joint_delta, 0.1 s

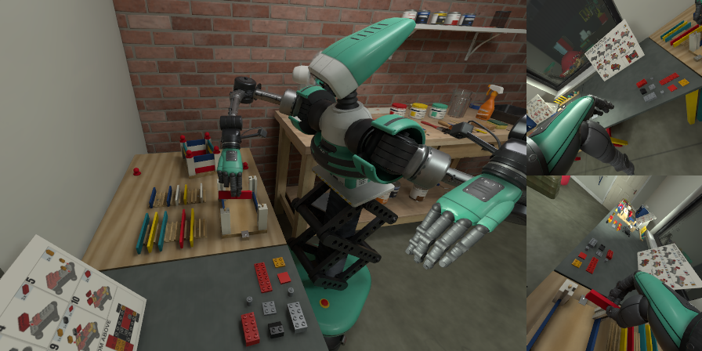R joints 116 41 -103 112 101 -43 -5, 468 15 926, 4 5 -100, 30 95 6, 3, tips 15 38 124, 23 56 125, 7 56 125, -10 42 56, -22 41 51. L joints 122 135 -64 128 107 -94 -3, 233 483 1068, 0 1 -100, -100 -1 0, 96, tips 15 12 123, 21 -106 124, 4 -106 125, -13 -107 122, -28 -104 102. Torso joints 185. Base. Camera 651 649 1385, -34 -78 -52, -92 38 3

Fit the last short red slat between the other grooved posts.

R473468508490537502432497t502517493i498491497m499492496r500500500l501499501 L500502496503498502500500 T502
